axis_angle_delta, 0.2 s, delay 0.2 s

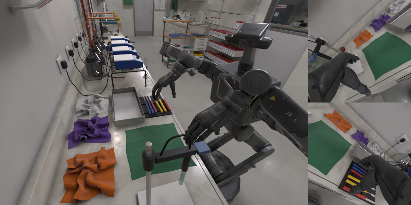R 433 -64 118, 0 0 -100, 100 0 0, 91, tips 15 -5 125, 21 100 126, 4 102 126, -12 102 122, -28 101 104. L 416 271 170, 0 0 -100, -100 0 0, 96, tips 15 12 123, 21 -106 124, 4 -106 125, -13 -107 122, -28 -104 102. Base. Camera 675 561 547, -23 -79 -57, -96 26 2

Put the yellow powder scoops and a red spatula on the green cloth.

right position: -0.5 -3.1 -3.2; gripper: 7.1; thumb: 0.0 1.8 0.2; index: 0.0 -1.0 0.1; middle: 0.0 -0.6 0.0; ring: 0.0 -0.7 0.0; little: 0.0 -0.5 0.2
left position: 0.0 0.0 0.0
base: 0.0 0.0 0.0
